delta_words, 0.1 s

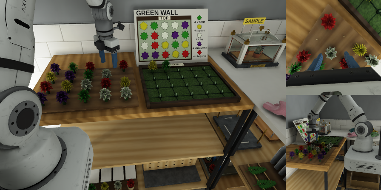R -151 395 737, 1 100 1, 79 0 -62, 67. Base. Camera 499, 1 62 78, 100 -2 0

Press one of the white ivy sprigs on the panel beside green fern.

R left 15 down 6 near 3 tipaway 0
